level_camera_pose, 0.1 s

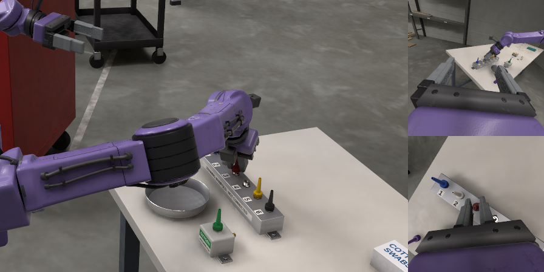R 136 755 1312, 19 85 49, 93 1 -36, 19. L -229 578 1538, 95 11 -29, -29 0 -96, 94. Camera 819, 4 47 88, 100 -8 0
R534689578519585549593501464019 L443644635595511471471500404094

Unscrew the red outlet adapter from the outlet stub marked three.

R534689578500585553600499500000
